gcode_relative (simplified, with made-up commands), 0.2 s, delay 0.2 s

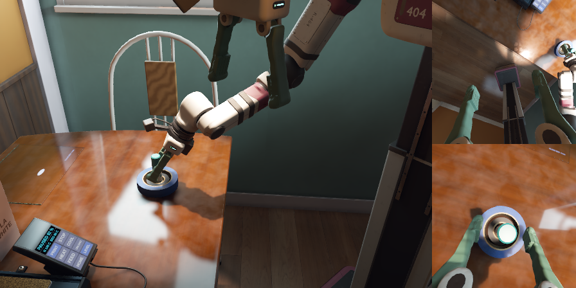R 438 -481 61, 40 -37 -84, -68 -73 0, 77. L 523 -69 446, 0 0 -100, 0 -100 0, 100. Camera 847 257 629, -55 -66 -51, -77 64 0

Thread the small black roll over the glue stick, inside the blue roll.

T1 G91 G1 X-15.0 Y14.5 Z34.9 A0.0 B0.0 C0.0 S100.0
